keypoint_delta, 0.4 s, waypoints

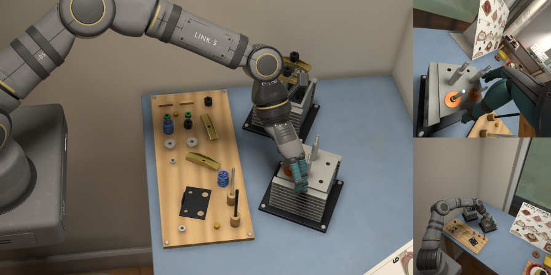R 159 967 733, 8 100 3, 32 0 -95, 81, tips 13 -9 103, 20 89 104, 5 89 106. Base. Camera 1071, 0 77 64, 100 0 0

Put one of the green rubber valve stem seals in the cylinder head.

R500480500506499481494499518t500516501i500488501m500490499 B500500500
